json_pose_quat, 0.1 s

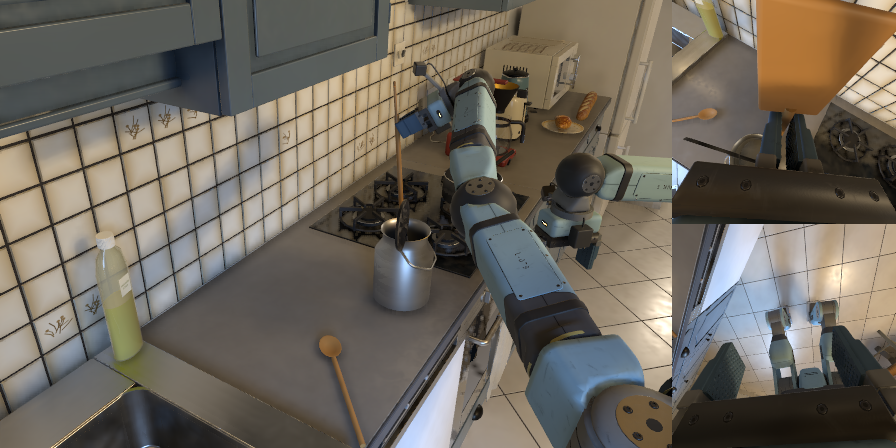R 508 54 1171, 0 0 -100, 0 -100 0, 94. L 875 238 1321, 29 78 -55, 93 -36 -1, 9. Camera -245 655 1717, 86 -20 -47, -23 -97 1
{"right": {"position": [0.508, 0.054, 1.171], "rotation": [0.000, -1.000, 0.000, 0.000], "gripper": 0.094}, "left": {"position": [0.875, 0.238, 1.321], "rotation": [0.274, -0.727, -0.495, -0.389], "gripper": 0.009}}

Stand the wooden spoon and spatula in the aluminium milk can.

{"left": {"position": [0.876, 0.238, 1.319], "rotation": [0.282, -0.732, -0.484, -0.388], "gripper": 0.000}}
